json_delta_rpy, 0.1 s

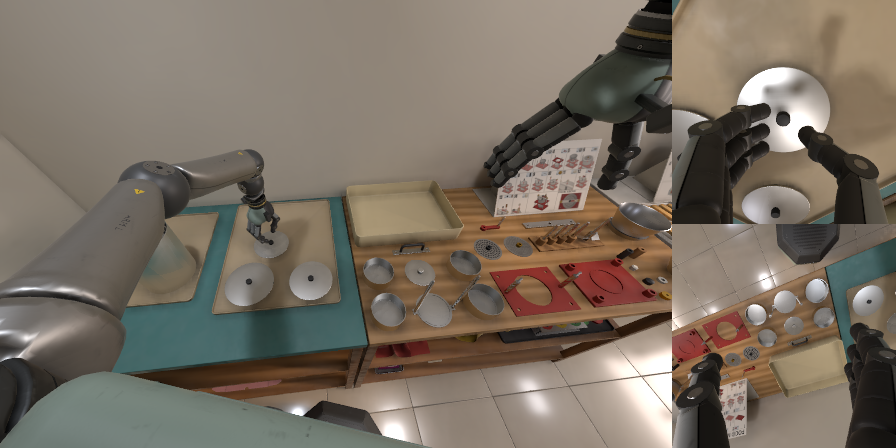R 472 -238 549, 0 0 -100, 0 100 0, 126, tips 0 -75 145, 23 74 147, 0 74 147, -23 74 147. L 654 374 71, -1 0 -100, 84 -54 0, 29, tips 0 24 145, 23 -22 146, 0 -23 147, -23 -22 146. Base. Camera 134 15 755, 66 12 -74, 18 -98 0

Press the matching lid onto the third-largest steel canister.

{"left": {"position": {"x": 0.8, "y": 1.3, "z": -13.0}}}
